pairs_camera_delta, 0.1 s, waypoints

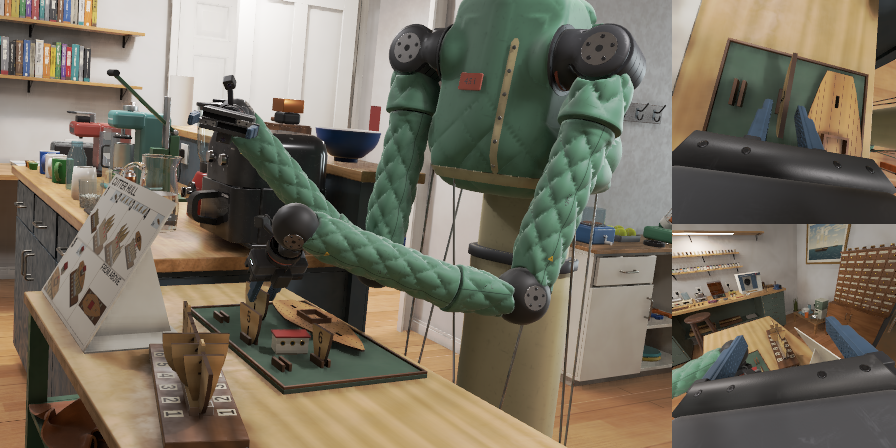R -236 -199 1602, -2 22 -97, -97 -23 -3, 110. L -151 144 1600, -36 67 65, 87 0 49, 32. Base. Camera 466, 9 -98 -15

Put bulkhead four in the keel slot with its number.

R: position x=+1 y=+0 z=-1 rotation rx=+0.0 ry=+0.0 rz=+0.1 | L: position x=+0 y=+0 z=+0 rotation rx=-0.1 ry=-0.1 rz=+0.1 grip=-32 | base forward=+0 left=+0 turn_left=+0.0
